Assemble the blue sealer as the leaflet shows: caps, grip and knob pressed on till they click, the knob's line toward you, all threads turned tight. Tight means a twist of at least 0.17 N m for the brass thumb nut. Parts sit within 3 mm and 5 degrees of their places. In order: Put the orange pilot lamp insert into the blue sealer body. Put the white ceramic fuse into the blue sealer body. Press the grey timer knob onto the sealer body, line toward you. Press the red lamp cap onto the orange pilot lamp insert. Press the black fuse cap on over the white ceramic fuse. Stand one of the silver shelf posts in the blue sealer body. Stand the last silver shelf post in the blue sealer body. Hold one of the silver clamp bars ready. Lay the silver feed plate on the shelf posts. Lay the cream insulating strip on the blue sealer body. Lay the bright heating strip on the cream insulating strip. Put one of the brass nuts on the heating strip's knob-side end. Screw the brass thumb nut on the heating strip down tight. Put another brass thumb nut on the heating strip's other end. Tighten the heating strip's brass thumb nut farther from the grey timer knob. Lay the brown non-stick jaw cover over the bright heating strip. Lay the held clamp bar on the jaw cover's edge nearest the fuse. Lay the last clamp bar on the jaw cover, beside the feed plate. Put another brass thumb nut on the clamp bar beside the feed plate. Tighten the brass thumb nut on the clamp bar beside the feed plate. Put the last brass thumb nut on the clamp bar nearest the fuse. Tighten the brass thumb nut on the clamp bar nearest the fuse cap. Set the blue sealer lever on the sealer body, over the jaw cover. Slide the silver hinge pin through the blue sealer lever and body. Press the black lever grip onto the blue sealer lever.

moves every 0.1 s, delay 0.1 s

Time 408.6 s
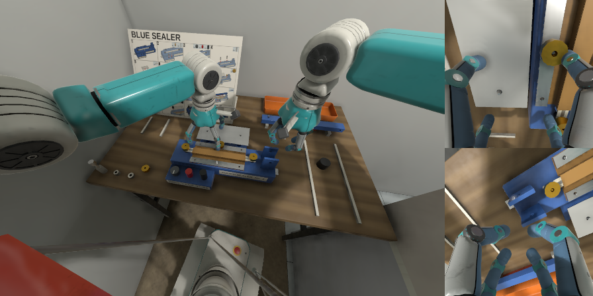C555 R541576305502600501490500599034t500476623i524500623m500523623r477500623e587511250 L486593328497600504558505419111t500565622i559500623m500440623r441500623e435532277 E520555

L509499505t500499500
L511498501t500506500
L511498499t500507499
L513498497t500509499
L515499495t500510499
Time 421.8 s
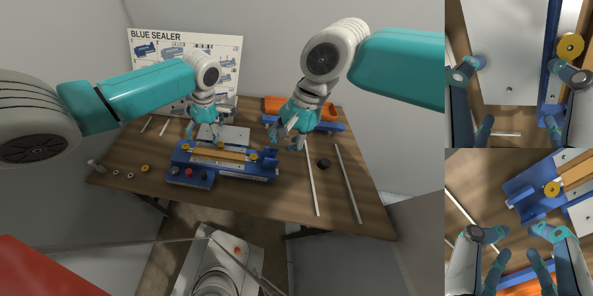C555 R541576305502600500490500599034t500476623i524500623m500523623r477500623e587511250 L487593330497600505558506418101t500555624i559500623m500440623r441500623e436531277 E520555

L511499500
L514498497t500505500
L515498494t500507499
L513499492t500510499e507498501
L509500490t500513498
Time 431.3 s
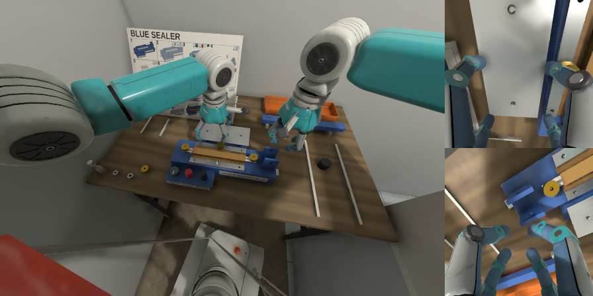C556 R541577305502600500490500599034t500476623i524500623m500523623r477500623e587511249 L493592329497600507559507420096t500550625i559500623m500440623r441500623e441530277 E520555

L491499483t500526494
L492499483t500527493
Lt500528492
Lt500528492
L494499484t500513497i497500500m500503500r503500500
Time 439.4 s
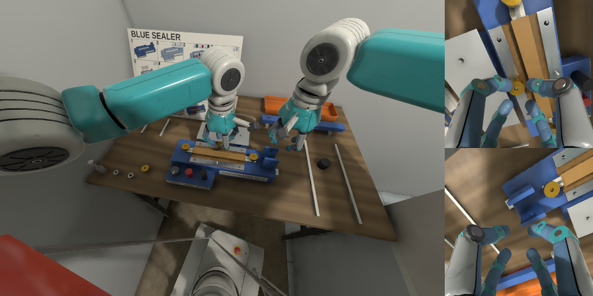C555 R542576305502600500490500599034t500476623i524500623m500523623r477500623e587511250 L499587314500600499530499405031t500523623i522500623m500478623r478500623e438533275 E520555

hold
hold
L499498499500499500500
L493497497500497500500
L483496494499493499500e488508485
L470494492499488499500e482513475
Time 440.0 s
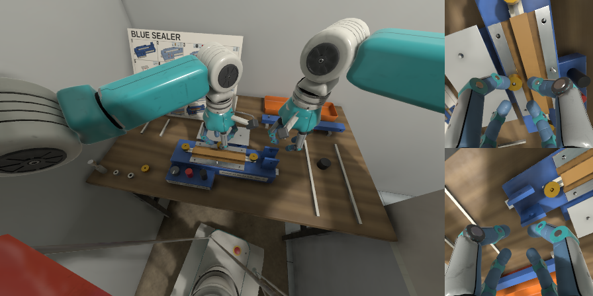C555 R541576305502600500490500599034t500476623i524500623m500523623r477500623e587511250 L497586314500600499533499406034t500523623i524500623m500477623r477500623e436534272 E520555

L460491490500484499500e477514469
L453490490501482500500e475512467
L453490490501483501500e477509468
L461492492500487502500e483506475
L476495495500492502500e491503486
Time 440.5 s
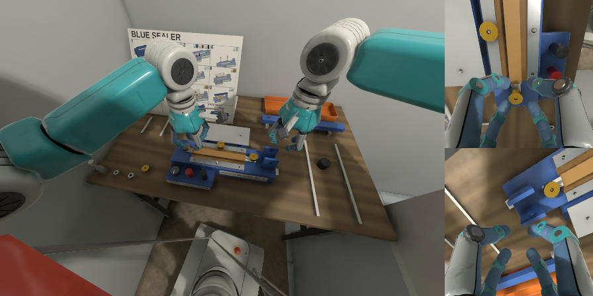C555 R542576305502600500490500599034t500476623i524500623m500523623r477500623e587511250 L477582309502600499557498418034t500523623i524500623m500477623r477500623e426539259 E520555

L491497498
hold
L500499499
hold
L497500499500499500500
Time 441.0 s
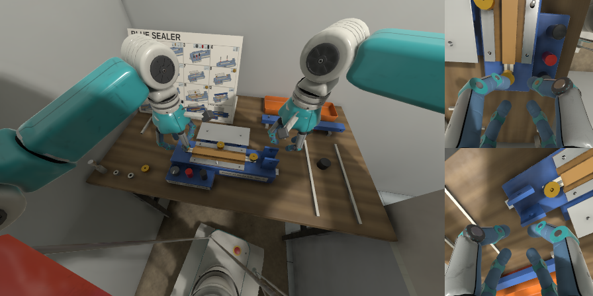C555 R541577305502600500490500599034t500476623i524500623m500523623r477500623e587511250 L471581308500600499562499422034t500523623i524500623m500477623r477500623e423540255 E520555

L489501497500497500500
L478502495501493500500
L467505492501489500500
L458510490500486501500
L454515489500484501500
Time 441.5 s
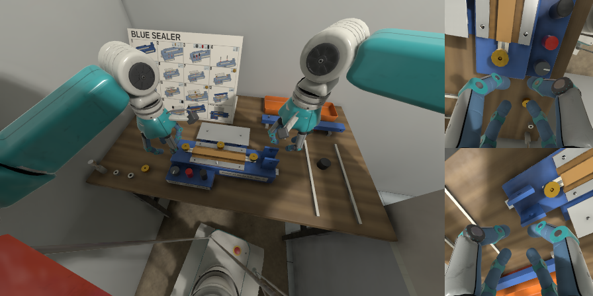C555 R542577305502600500490500599034t500476623i524500623m500523623r477500623e587511250 L457584305500600500574500432034t500523623i524500623m500477623r477500623e416541247 E520555

L454520490500483500500
L461525491500486500500
L470526492501491500500
L480523495501495500500
L488517497
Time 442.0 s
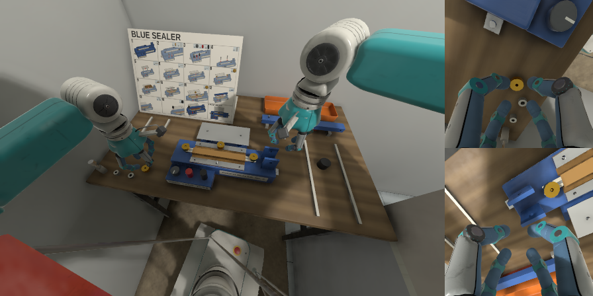C555 R542576305502600500490500599034t500476623i524500623m500523623r477500623e587511250 L439597301500600500586500450034t500523623i524500623m500477623r477500623e409540235 E520555

L494509498500499500500
L498502499
hold
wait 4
L501499500
hold
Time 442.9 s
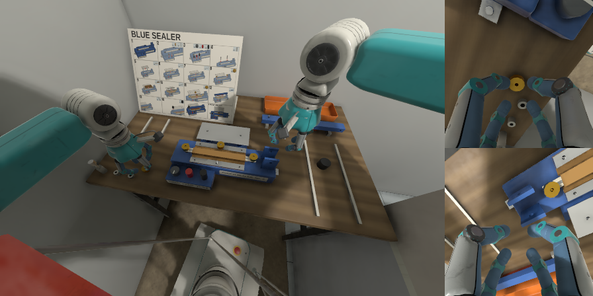C555 R542576305502600500490500599034t500476623i524500623m500523623r477500623e587511250 L437599301500600500587500450034t500523623i524500623m500477623r477500623e408540234 E520555

L500499500
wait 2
L499501500
L497506501
L497511502
L498515501
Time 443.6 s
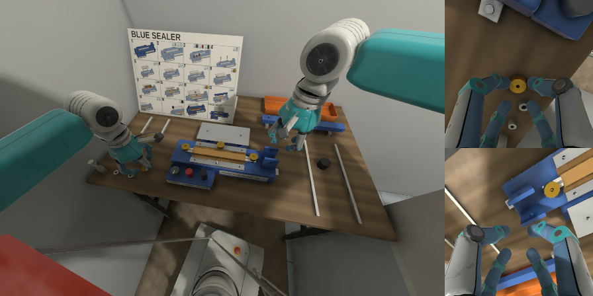C555 R542577305502600500490500599034t500476623i524500623m500523623r477500623e587511250 L437601302500600500587500451034t500523623i524500623m500477623r477500623e408540235 E520555

L499514500
L500512499
L500507499
hold
hold
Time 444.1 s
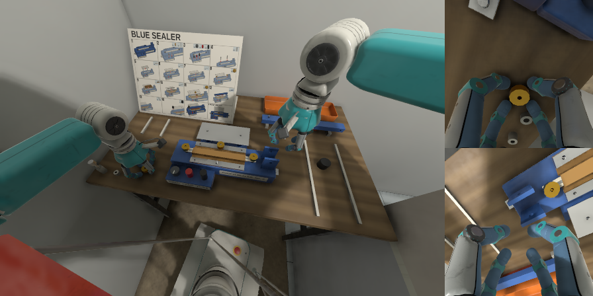C555 R542577305502600500490500599034t500476623i524500623m500523623r477500623e587511250 L436608302500600500587500451034t500523623i524500623m500477623r477500623e410540236 E520555

L500499499
L500500499
L500502499499500501500
L500503499
L500499499500500500500
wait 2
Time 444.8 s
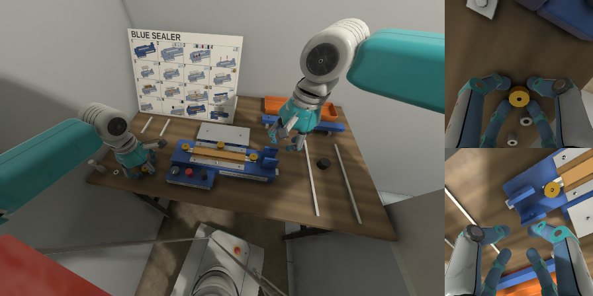C555 R542577305502600500490500599034t500476623i524500623m500523623r477500623e587511250 L437608302500600500587500451034t500523623i524500623m500477623r477500623e410540236 E520555

hold
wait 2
L500498500t500497500i498500500m500503500r502500500
L500497500t500495500i496500500m500505500r505500500
Lt500495500i495500500m500505500
Lt500495500i495500500m500506500r505500500
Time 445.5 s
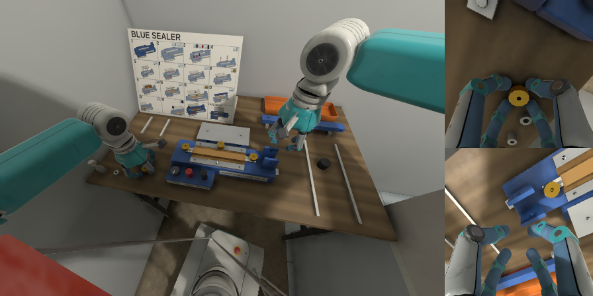C555 R542576305502600500490500599034t500476623i524500623m500523623r477500623e587511250 L437608302500600500587500451026t500519623i521500623m500480623r480500623e410540236 E520555

Lt500495500i495500500m500506500r505500500
Lt500497500i495500500m500506500r505500500
Lt500500499i497500500m500501499r501500500
L500499499t500495497i495500497m500507496r506500497
Lt500491496i490500495m500512494r511500495
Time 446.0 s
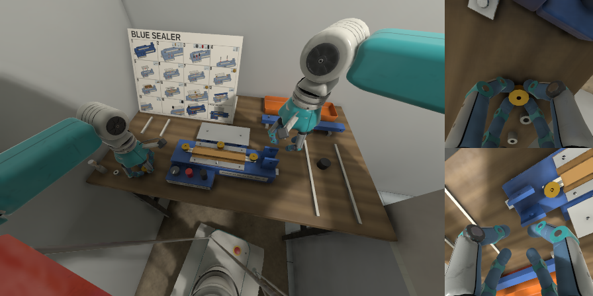C555 R542576305502600500490500599034t500476623i524500623m500523623r477500623e587511250 L437607302500600500587500451022t500518624i517500624m500482624r482500624e410540236 E520555

Lt500491496i489500494m500514494r512500494
Lt500493497i492500496m500511495r510500495
hold
L500497500r509500496
L500489500i491500496
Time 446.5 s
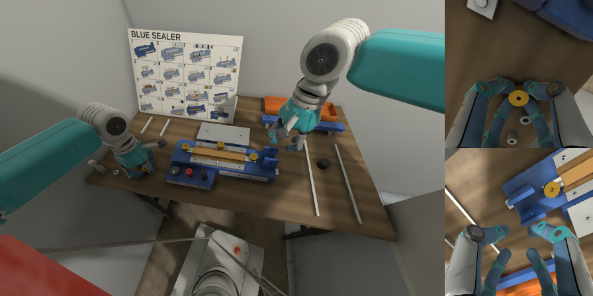C555 R542576305502600500490500599034t500476623i524500623m500523623r477500623e587511250 L437607302500600500587500451019t500516623i517500623m500483623r484500623e410540236 E520555

L502479500
L510470500500502500500
L520464500500504500500t500493497m500512495r510500496
L535464500500508500500t500492497i490500496
L547468500500511500500r511500495
